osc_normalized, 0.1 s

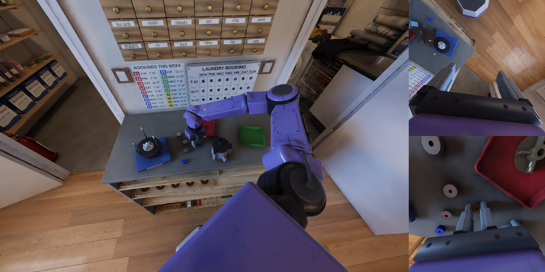R 484 -304 19, 0 0 -100, -6 -100 0, 20. L 540 171 484, 0 0 -100, 0 100 0, 94. Base. Head -40 50. Camera 109 -49 630, 49 -41 -77, -64 -77 0

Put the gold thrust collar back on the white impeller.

[0.006, 0.003, 0.096, 0.000, 0.000, 0.000, 0.99, 0.000, 0.000, 0.000, 0.000, 0.000, 0.000, -1.00, 0.000, 0.000, 0.000, 0.000, 0.000]
